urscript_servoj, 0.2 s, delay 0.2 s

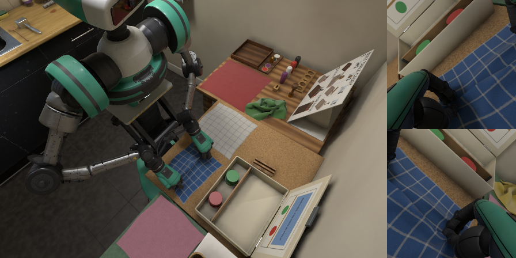R joints 13 60 -61 129 -2 -63 74, 322 -158 14, 1 0 -100, 100 6 1, 0, tips 16 53 118, 23 55 125, 6 61 123, -10 42 56, -22 41 51. L joints 1 23 -51 119 -15 -74 50, 330 19 15, 1 0 -100, -99 12 -1, 0, tips 17 -48 120, 24 -59 126, 6 -60 123, -10 -43 56, -22 -41 51. Torso joints 321. Base. Camera 631 -310 926, -39 38 -84, 77 64 -7
servoj([0.2286, 1.0412, -1.0733, 2.2509, -0.0311, -1.1074, 1.2927]) # right
rq_move(255) # right
set_thumb([0.016, 0.053, 0.118]) # right
set_index([0.023, 0.055, 0.125]) # right
set_middle([0.006, 0.061, 0.123]) # right
set_ring([-0.010, 0.042, 0.056]) # right
set_little([-0.022, 0.041, 0.051]) # right
servoj([0.0262, 0.4018, -0.8890, 2.0723, -0.2583, -1.2975, 0.8757]) # left
rq_move(255) # left
set_thumb([0.017, -0.048, 0.120]) # left
set_index([0.024, -0.059, 0.126]) # left
set_middle([0.006, -0.060, 0.123]) # left
set_ring([-0.010, -0.043, 0.056]) # left
set_little([-0.022, -0.041, 0.051]) # left
set_torso([0.321])
set_base([0.000, 0.000, 0.0000])

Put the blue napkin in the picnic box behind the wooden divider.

servoj([0.2358, 1.0468, -1.0683, 2.2709, -0.0058, -1.1258, 1.2807]) # right
set_thumb([0.018, 0.062, 0.114]) # right
set_index([0.021, 0.041, 0.119]) # right
set_middle([0.006, 0.054, 0.120]) # right
set_little([-0.021, 0.041, 0.051]) # right
servoj([0.0320, 0.3954, -0.8885, 2.0823, -0.2466, -1.3243, 0.8617]) # left
set_thumb([0.018, -0.063, 0.114]) # left
set_index([0.021, -0.041, 0.120]) # left
set_middle([0.006, -0.054, 0.121]) # left
set_little([-0.021, -0.041, 0.051]) # left
set_base([0.000, 0.000, -0.0001])
